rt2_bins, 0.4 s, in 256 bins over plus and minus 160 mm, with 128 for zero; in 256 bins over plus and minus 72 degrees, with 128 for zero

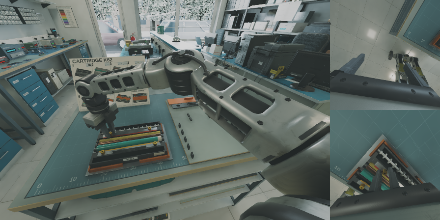R 516 30 63, 0 0 -100, 70 -71 0, 19. L 334 390 220, 0 0 -100, 0 -100 0, 110. Base. Head -25 37. Camera 119 -37 428, 72 -34 -60, -42 -91 0

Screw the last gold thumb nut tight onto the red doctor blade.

0 128 128 128 128 129 212 211 128 128 128 128 128 128 0 128 128 128 128 128
